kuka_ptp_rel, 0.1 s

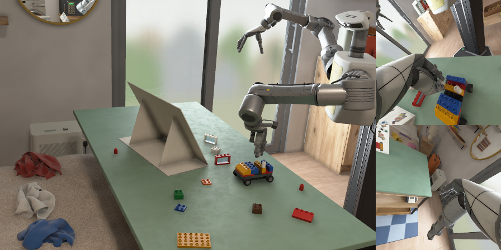R joints 67 109 -47 108 -81 69 -157, 495 -441 335, 0 0 -100, 100 0 0, 104, tips 9 -10 133, 25 112 135, 7 113 135, -11 113 131. L joints 49 96 -56 109 137 -74 -88, 437 425 100, -1 -2 -100, 25 97 -2, 5, tips 17 -40 135, 27 -63 136, 7 -61 135, -11 -46 60. Torso joints 641. Base. Camera 523 1959 749, 12 -93 -34, -99 -14 6

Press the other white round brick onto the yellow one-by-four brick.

L: PTP_REL {A1 -0.08, A2 -0.09, A3 -0.03, A4 -0.06, A5 -0.08, A6 0.06, A7 -0.06}
L: GRIP(0.0)
